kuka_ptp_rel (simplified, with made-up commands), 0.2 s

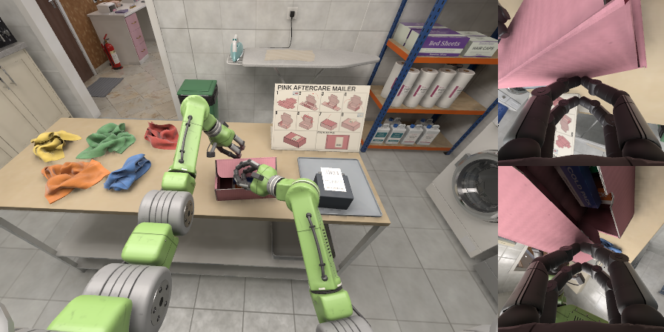R joints -11 -25 61 78 56 -66 -145, 594 30 981, 66 65 -37, -73 43 -53, 0, tips 18 -7 146, 18 5 146, -18 7 146, -18 -5 146. L joints -3 40 31 39 64 -116 -67, 715 52 961, 22 -45 -87, 46 83 -31, 0, tips 19 6 146, 18 -7 146, -18 -9 146, -18 4 146. Torso joints 666. Base. Head 0 46. Camera 113 1 1513, 69 1 -72, 1 -100 0

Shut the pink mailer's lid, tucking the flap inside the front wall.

R: PTP_REL {A1 0.21, A2 1.67, A3 -2.00, A4 -1.68, A5 0.50, A6 1.75, A7 -2.28}
R: SET_thumb({thumb_x 0.8, thumb_y 22.7, thumb_z -17.4})
R: SET_index({index_x 0.0, index_y -29.9, index_z -27.8})
R: SET_middle({middle_x 0.0, middle_y -30.3, middle_z -27.3})
R: SET_ring({ring_x 0.0, ring_y 30.3, ring_z -28.3})
L: PTP_REL {A1 -0.02, A2 -0.83, A3 0.38, A4 0.50, A5 0.02, A6 -0.06, A7 0.07}
